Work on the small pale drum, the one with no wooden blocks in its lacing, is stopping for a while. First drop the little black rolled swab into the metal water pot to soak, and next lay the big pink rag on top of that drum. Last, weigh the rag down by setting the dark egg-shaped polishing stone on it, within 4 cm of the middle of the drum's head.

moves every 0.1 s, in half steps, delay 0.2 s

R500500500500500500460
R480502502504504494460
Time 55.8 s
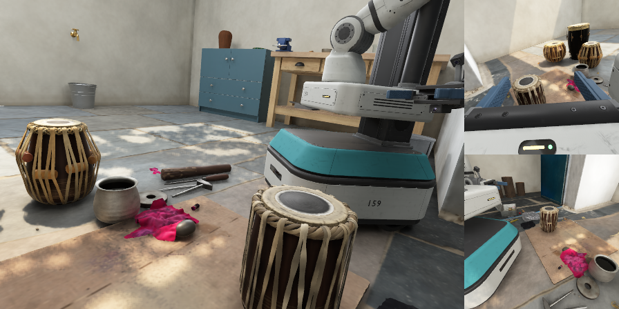C515 R604501407404507472472509596110e656403429

R450504501508510488460
R418508503510516480500
R402514506512518474460
R394518510514520472467
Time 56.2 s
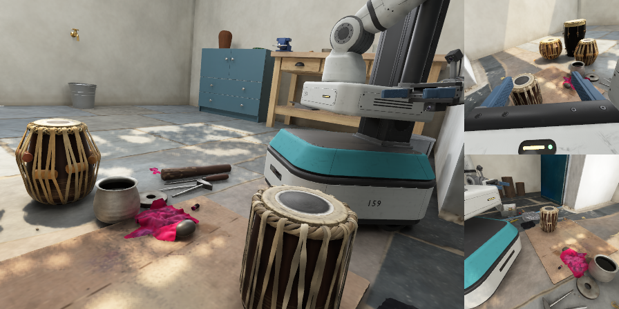C515 R597501407404514477477507597096e652401428

R394520514512520470500
R394526516511520468500
R396528518509518468500
R398534520505518468500
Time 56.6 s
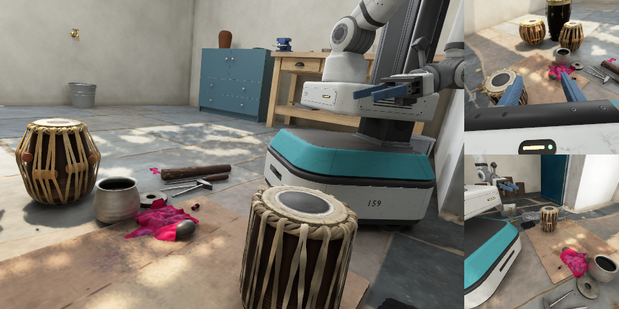C515 R578505410406532491491502600064e631392422

R400538524503518468500
R402544524501516466500
R406548526501514466500
R409552531499514468500
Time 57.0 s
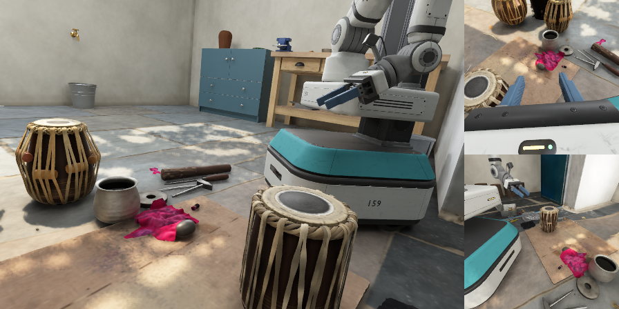C515 R553513415417556506506498600058e605387420

R411556533497512468500
R413558533493512468500
R417562535493510468500
R423568537491508468500
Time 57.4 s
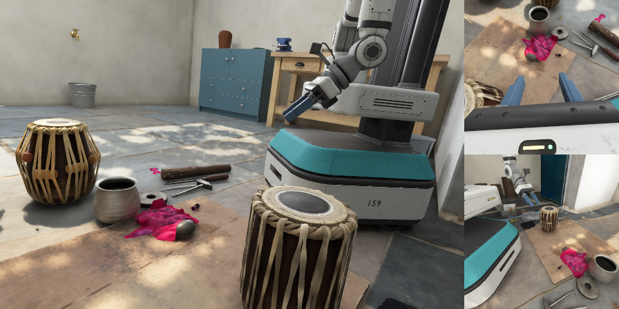C515 R536523421432572512514497599058e580388423

R427570537488506470500
R431574537488506470500
R433576537488506470500
R435578539488508478500
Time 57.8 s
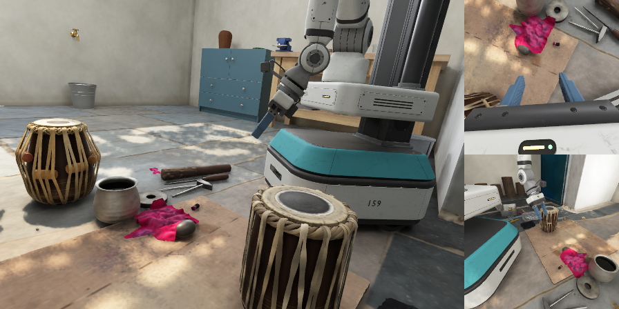C515 R518539429454588510521500598058e555393430

R439580541492512488500
R441582543496514494500
R443584543498516498500
R445588541500516502500
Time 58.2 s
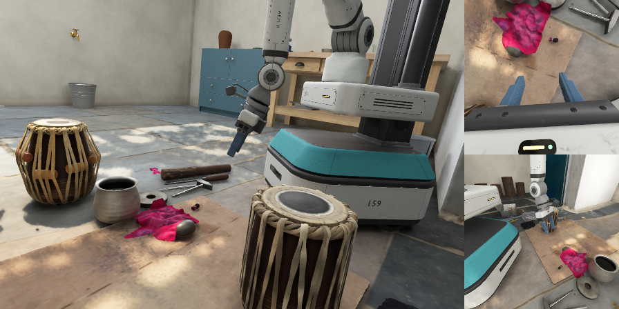C515 R505556438468594507528503596058e533406438

R449590539500514502500
R455590535500512500500
R462586529500510500500
R470574521500508502500
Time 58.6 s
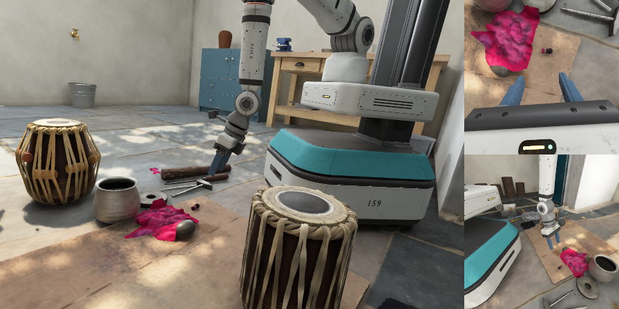C515 R494575447469595510538503592058e520424443

R476560514500506502500
R484540508
hold
hold
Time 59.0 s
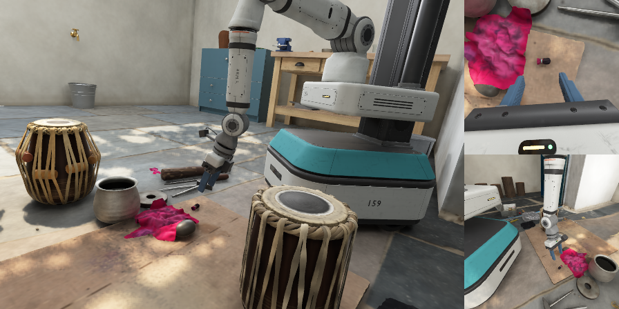C515 R488590451469594511543503590058e513440447

hold
R498504502
R490526510500502500500
R480552518500504500500
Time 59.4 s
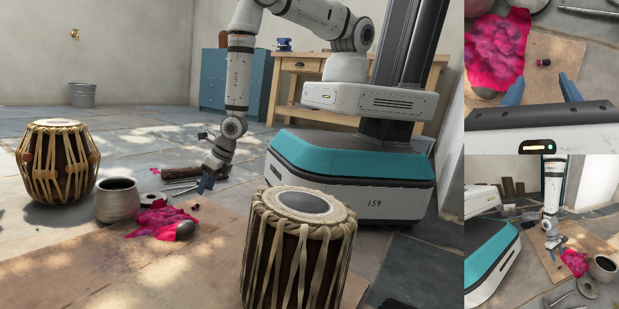C515 R488591451469594511543503590058e512442447

R476566518
R476564514
R480552510
R486538506
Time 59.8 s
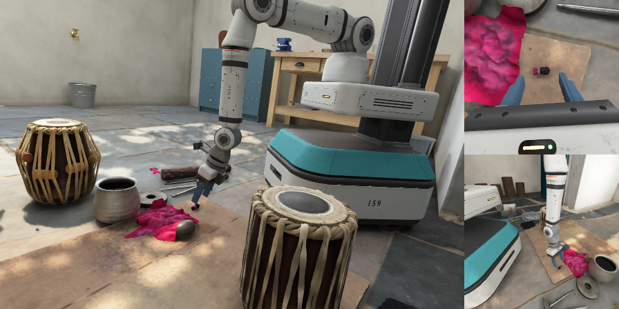C515 R484602454470594512545503589058e510452450

R494520502500502500500
R498506500
hold
hold
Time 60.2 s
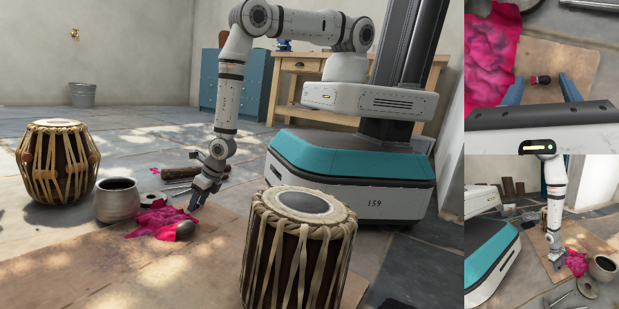C515 R481609455470595512546503589058e509460452

R500500500500500500460
R500500500500500500460
R500500500500500500460
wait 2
R500498500500500500460
R500498500500500500460
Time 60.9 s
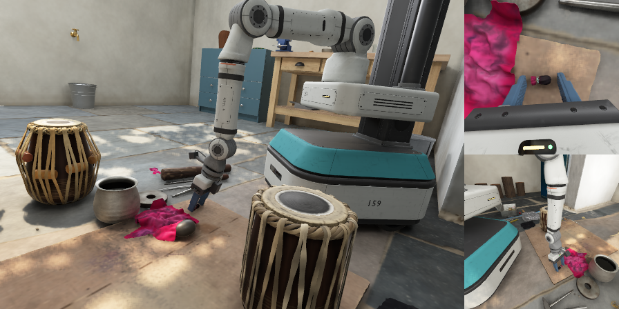C515 R481609455470595512546503589048e509461452

R500500500500500500466
hold
hold
hold
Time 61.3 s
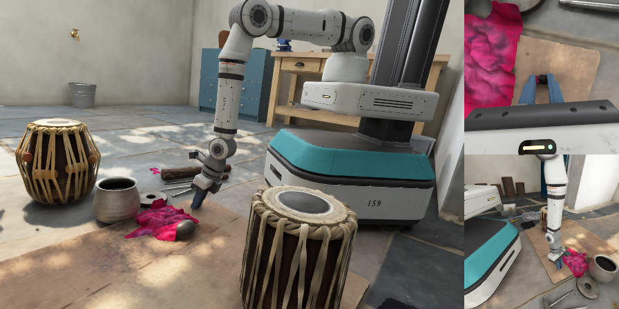C515 R481609455470594512546503589015e509460452

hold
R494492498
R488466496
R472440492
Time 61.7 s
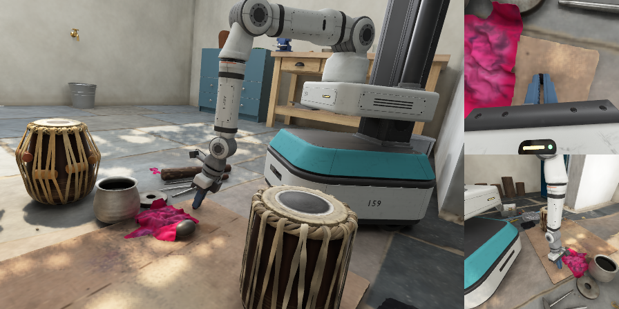C515 R481608455470594512546503589006e509460452

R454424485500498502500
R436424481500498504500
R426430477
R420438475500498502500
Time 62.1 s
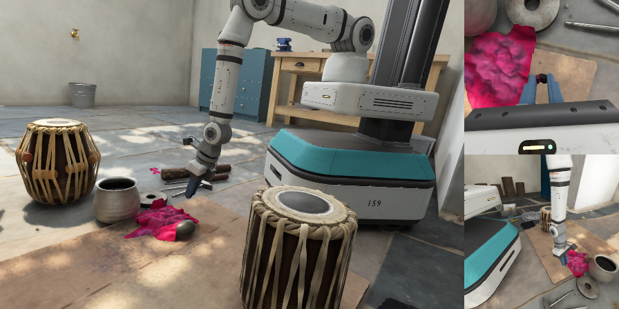C515 R474596453468594512545504589020e509450452

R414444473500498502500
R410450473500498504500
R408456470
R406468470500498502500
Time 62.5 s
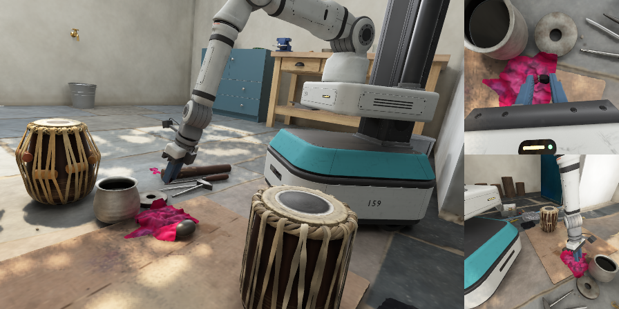C515 R456583448466594511544505590026e509442454

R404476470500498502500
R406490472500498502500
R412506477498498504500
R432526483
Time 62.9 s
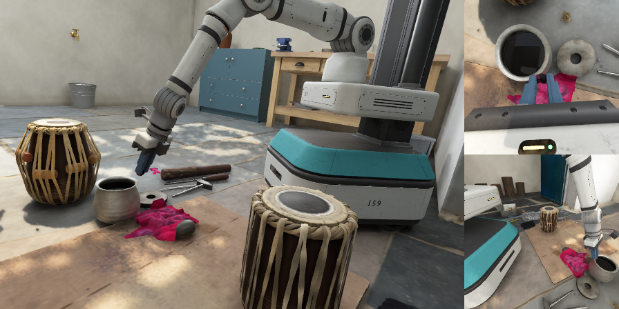C515 R439577442465593511543506590016e508445455

R454536491
R476532498
R490518500
hold
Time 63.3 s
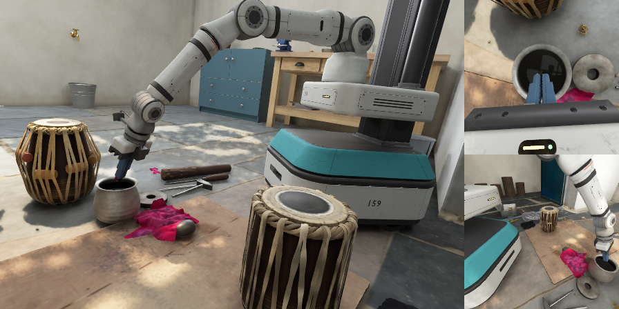C515 R423582439463592510542507590003e507460456

R502500500
hold
hold
hold
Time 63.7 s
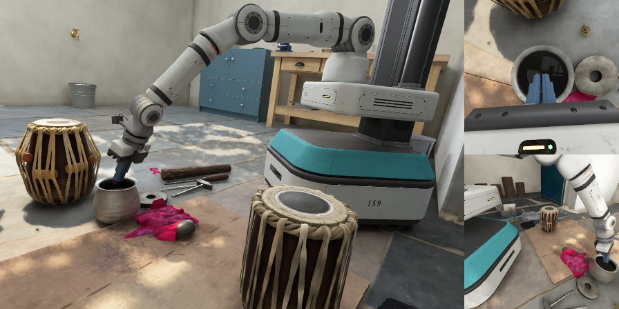C515 R423583439463592510542507591003e507464457

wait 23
R500500500500500500539
R500498500
R498496500
R498490500
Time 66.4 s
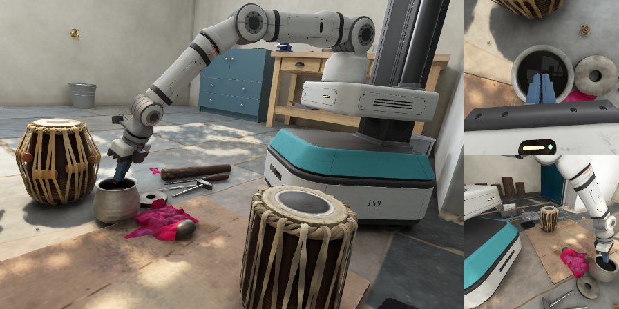C515 R423583439463592510542507591009e507464457

R504486500
R520472492500496502500
R538462483500494500500
R562468471502488498500
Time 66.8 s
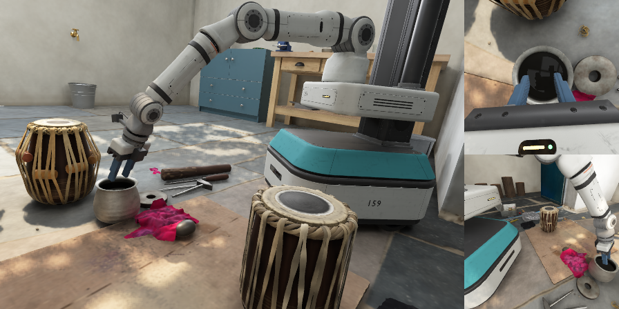C515 R423582439463592510542507590042e507462457

R585488463504482498500
R597506456504478498500
R597518456504478496500
R593530456504478496500
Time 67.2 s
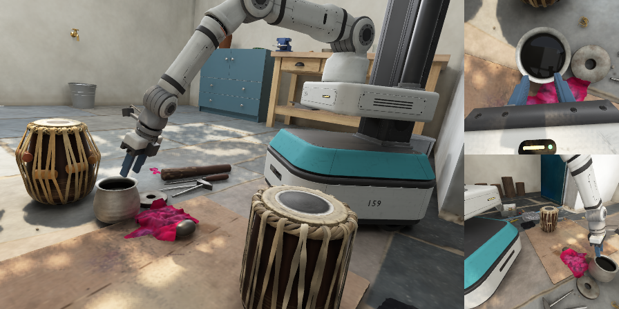C515 R435576433462592508534506594042e509448451

R589538457504480496500
R581544459504480498500
R569548465504482498500
R546548475502486498500
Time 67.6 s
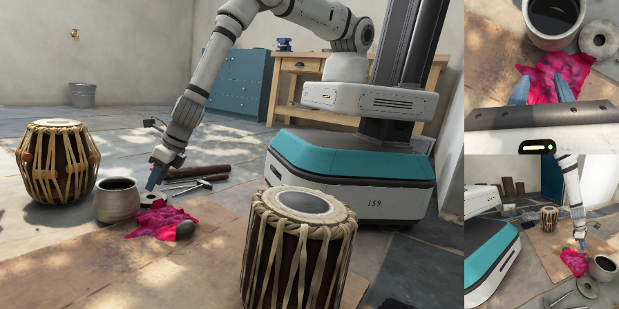C515 R455582423463593505519503598042e515444442

R524544484502490498500
R510528492
hold
hold
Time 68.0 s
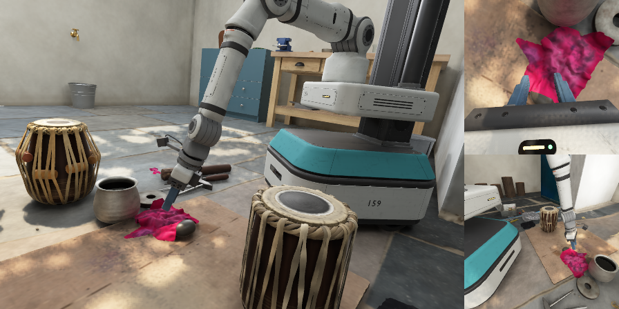C515 R465592418464593503508500600042e518451437

hold
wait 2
R498498500
hold
hold
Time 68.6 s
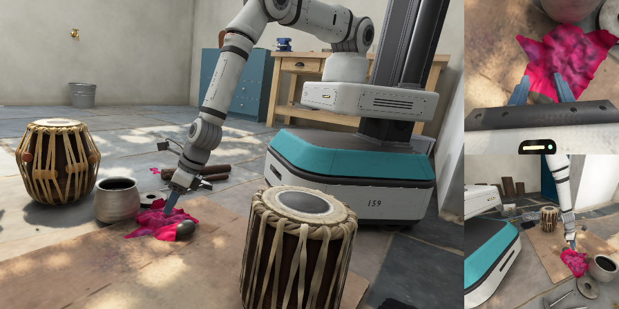C515 R466593418464593503508500600042e518452436

hold
R490526502
R480552502
R478564504
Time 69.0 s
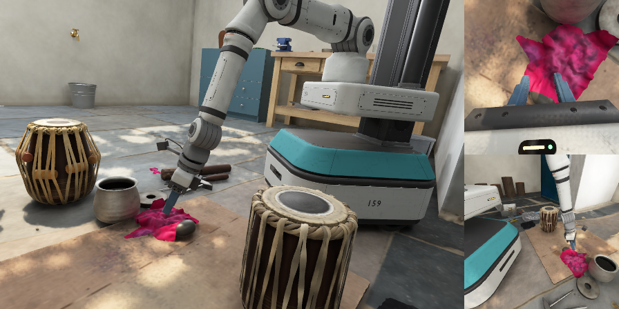C515 R465593417464593503508500600042e518452436

R478556500
R482548500
R486536500
R490518500
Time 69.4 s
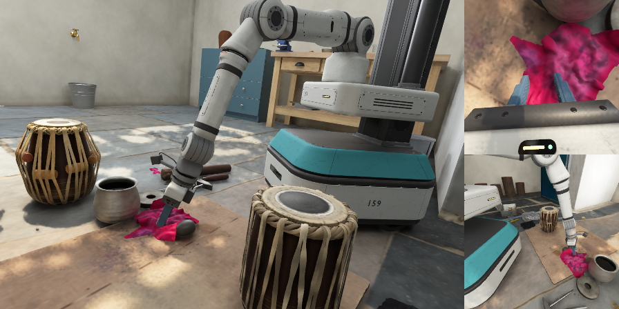C515 R461604418464593503508500600042e517465438

hold
hold
R500500500
hold
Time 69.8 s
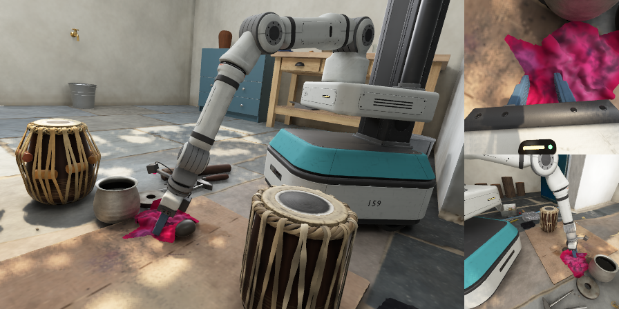C515 R459609418464593503508500600042e517472439

hold
R500498500500500500490
R500498500500500500490
R500500500500500500490
R500500500
R500500500500500500490
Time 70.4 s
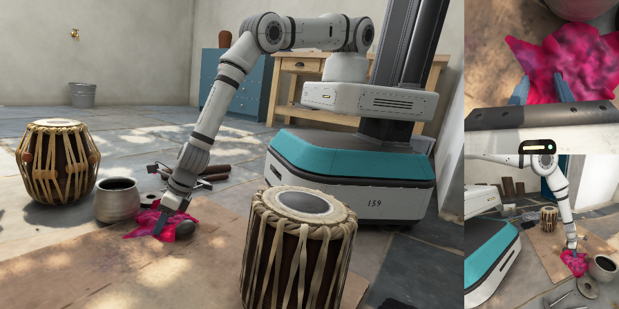C515 R459609418464593503508500600037e517471439

R500498500500500500490
R500500500500500500490
R500500500500500500490
R500500500500500500493
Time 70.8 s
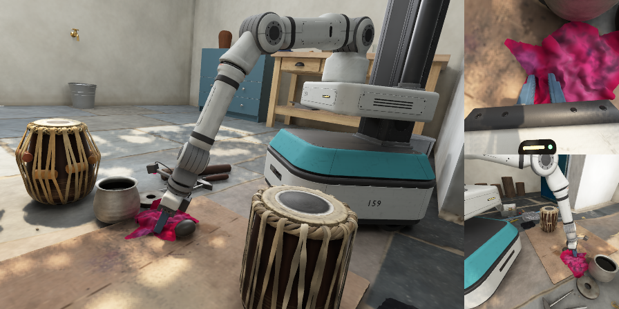C515 R459609418464593503508500600017e517472439

R500498500500500500494
hold
hold
hold
hold
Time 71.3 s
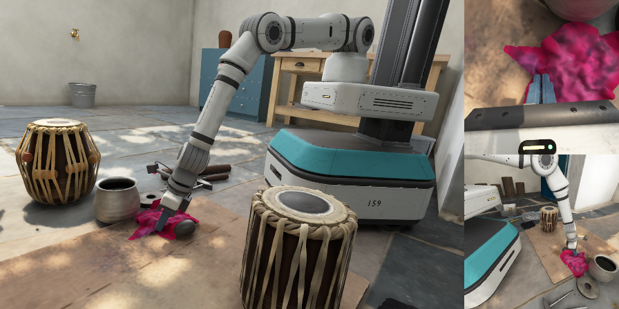C515 R459609418464593503508500600003e517471439

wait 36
R500482500
R502452498
R506420494500498500500
R514402490500496500500
R522394486502494500500
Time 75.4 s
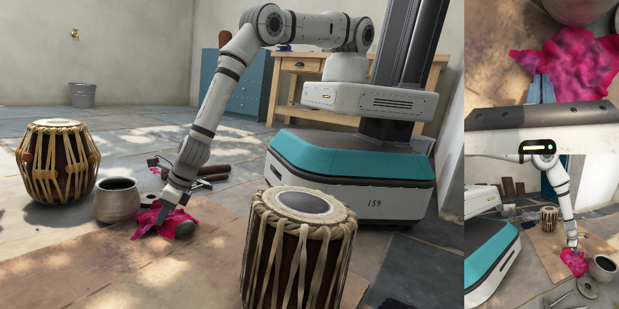C515 R459603418464593503507500600003e517467439

R528392480504490500500
R534394477504486498500
R540396473504484498500
R547402467504484498500
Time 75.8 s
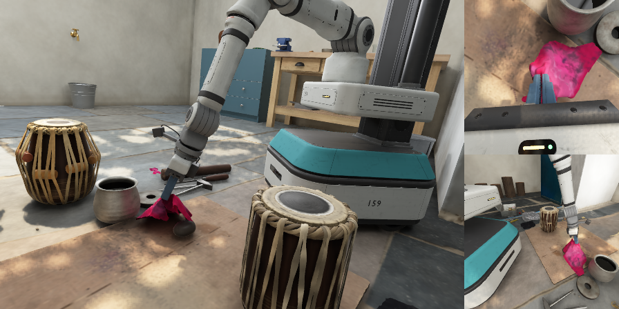C515 R464581414464593502501498600003e519444436

R551404463504484500500
R555408461504482500500
R559412459504480500500
R563418455504480498500
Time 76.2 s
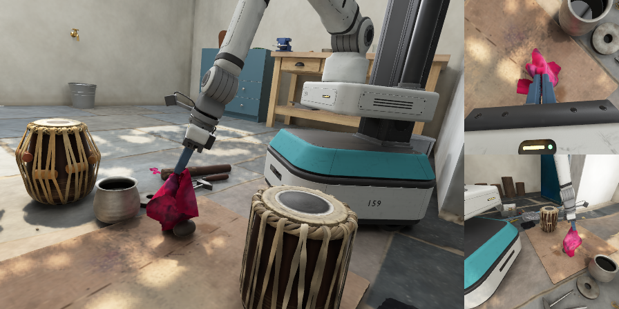C515 R473560407464593500490496599002e526424434

R567422449504478498500
R569426447504478500500
R571430445504476500500
R575438441504476500500
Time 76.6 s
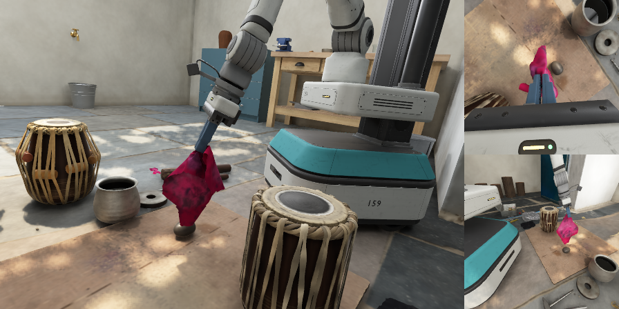C515 R486542397464593497474493596002e538407431

R579446437504474500500
R581456435504474500500
R583468433504474500500
R585488429502474500500
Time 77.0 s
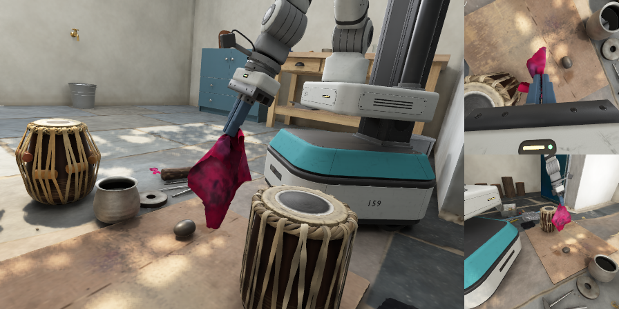C515 R502530384464593493457490590002e552397429

R587508425500476500500
R583524429500478500500
R579534433500480498500
R571538439500482498500
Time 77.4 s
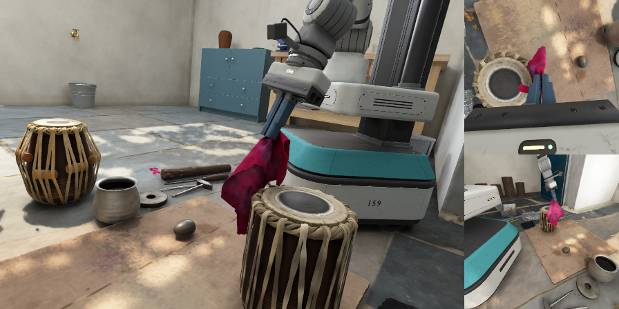C515 R520528369465593488442489581003e563395423

R565540443500484500500
R559538449498484500500
R553536455498486500500
R547534461498490500500
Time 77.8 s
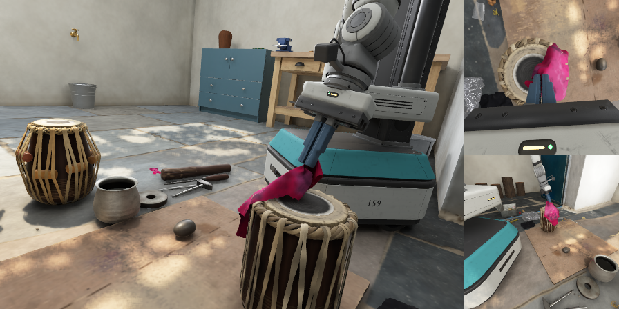C515 R535536356467593484432488573003e571402414

R543530463500490498500
R537526469500492498500
R530524475498492500500
R520518480
